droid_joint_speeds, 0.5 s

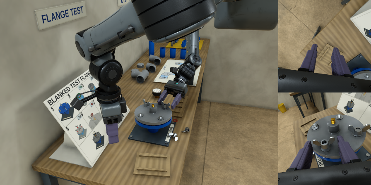R joints 42 41 -123 107 29 -2 -143, 252 16 123, 27 88 -39, 95 -30 -2, 57. L joints 79 78 -104 118 -69 -14 -18, 336 400 214, 0 0 -100, 56 -83 0, 35. Torso joints 592. Base. Camera 74 892 636, 29 -84 -45, -95 -32 -3

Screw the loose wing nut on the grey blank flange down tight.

[0.20, 0.09, -0.03, 0.33, -0.20, -0.34, -0.15, 0.81, 0.00, 0.00, 0.00, 0.00, 0.00, 0.00, 0.00, 0.63, 0.000, 0.000, 0.000, 0.000]
